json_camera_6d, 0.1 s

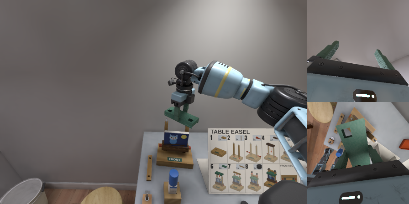R 128 60 594, 0 89 46, 70 -33 64, 58. L -482 -241 200, -4 -43 90, -75 61 26, 110. Base. Camera 655, 0 -89 -46
{"right": {"position": [0.128, 0.060, 0.594], "rotation": [-0.718, -0.321, 0.618, 0.696, -0.334, 0.635], "gripper": 0.058}, "left": {"position": [-0.482, -0.241, 0.200], "rotation": [0.665, 0.662, 0.344, -0.745, 0.614, 0.259], "gripper": 0.110}, "base": [0.000, 0.000, 0.000]}

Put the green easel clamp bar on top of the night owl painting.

{"right": {"position": [0.128, 0.060, 0.598], "rotation": [-0.506, -0.403, 0.763, 0.863, -0.230, 0.450], "gripper": 0.048}, "left": {"position": [-0.482, -0.241, 0.200], "rotation": [0.666, 0.662, 0.344, -0.745, 0.614, 0.259], "gripper": 0.110}, "base": [0.000, 0.000, 0.000]}
